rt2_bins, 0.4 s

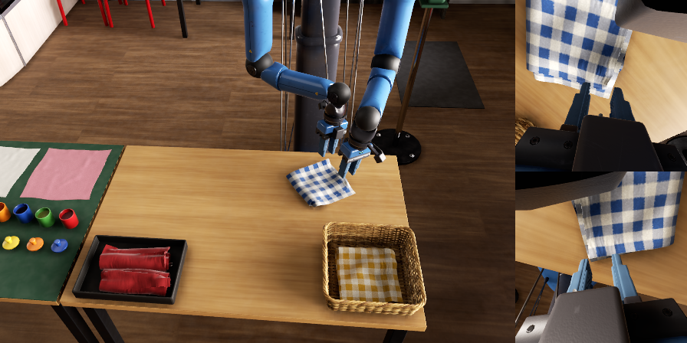R 297 -7 72, 13 -11 -98, 45 -88 16, 31. L 406 46 76, 3 -17 -99, -47 87 -16, 31. Base. Camera 1440 -243 1156, -70 -1 -72, 3 100 -3

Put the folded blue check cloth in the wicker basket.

0 132 121 138 135 131 128 161 132 121 138 135 132 128 163 128 128 128
